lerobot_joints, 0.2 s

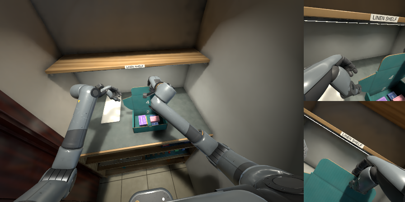R joints 25 23 -33 111 -8 -62 51, 652 -69 1131, 51 16 -85, 86 2 52, 4, tips 17 35 124, 24 56 125, 6 55 125, -13 54 121. L joints 25 20 -6 102 42 -74 36, 651 141 1073, 0 -62 -79, -100 -1 1, 33, tips 17 -22 123, 26 -72 124, 6 -72 124, -15 -72 121. Torso joints 767. Base. Camera 133 -11 1525, 71 -9 -70, -13 -99 0
{"right_j1.pos": 25.3, "right_j2.pos": 22.8, "right_j3.pos": -32.6, "right_j4.pos": 111.0, "right_j5.pos": -7.9, "right_j6.pos": -61.8, "right_j7.pos": 50.7, "right_grip.pos": 4, "right_thumb_x.pos": 17.3, "right_thumb_y.pos": 34.9, "right_thumb_z.pos": 123.5, "right_index_x.pos": 24.3, "right_index_y.pos": 55.9, "right_index_z.pos": 124.9, "right_middle_x.pos": 5.6, "right_middle_y.pos": 54.9, "right_middle_z.pos": 124.8, "right_ring_x.pos": -13.2, "right_ring_y.pos": 54.4, "right_ring_z.pos": 121.1, "left_j1.pos": 24.7, "left_j2.pos": 19.8, "left_j3.pos": -6.0, "left_j4.pos": 101.7, "left_j5.pos": 41.8, "left_j6.pos": -73.7, "left_j7.pos": 35.8, "left_grip.pos": 35, "left_thumb_x.pos": 16.8, "left_thumb_y.pos": -21.8, "left_thumb_z.pos": 123.2, "left_index_x.pos": 25.8, "left_index_y.pos": -71.8, "left_index_z.pos": 124.5, "left_middle_x.pos": 5.6, "left_middle_y.pos": -71.8, "left_middle_z.pos": 124.3, "left_ring_x.pos": -14.9, "left_ring_y.pos": -72.4, "left_ring_z.pos": 121.4, "t1.pos": 767.0, "forward.pos": 0.0, "left.pos": 0.0, "turn_left.pos": 0.0}

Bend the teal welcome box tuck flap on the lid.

{"right_j1.pos": 20.6, "right_j2.pos": 22.6, "right_j3.pos": -33.5, "right_j4.pos": 111.9, "right_j5.pos": -16.8, "right_j6.pos": -54.8, "right_j7.pos": 53.9, "right_grip.pos": 0, "right_thumb_x.pos": 17.2, "right_thumb_y.pos": 40.4, "right_thumb_z.pos": 122.5, "right_index_x.pos": 24.3, "right_index_y.pos": 51.6, "right_index_z.pos": 123.9, "right_middle_x.pos": 5.6, "right_middle_y.pos": 51.4, "right_middle_z.pos": 124.8, "right_ring_x.pos": -13.3, "right_ring_y.pos": 50.7, "right_ring_z.pos": 121.2, "left_j1.pos": 24.8, "left_j2.pos": 19.8, "left_j3.pos": -6.2, "left_j4.pos": 101.3, "left_j5.pos": 41.6, "left_j6.pos": -73.1, "left_j7.pos": 35.5, "left_grip.pos": 35, "left_thumb_x.pos": 16.8, "left_thumb_y.pos": -22.4, "left_thumb_z.pos": 123.5, "left_index_x.pos": 25.8, "left_index_y.pos": -71.5, "left_index_z.pos": 124.5, "left_middle_x.pos": 5.6, "left_middle_y.pos": -71.9, "left_middle_z.pos": 124.5, "left_ring_x.pos": -15.1, "left_ring_y.pos": -72.9, "left_ring_z.pos": 121.4, "t1.pos": 767.0, "forward.pos": 0.0, "left.pos": 0.0, "turn_left.pos": 0.0}
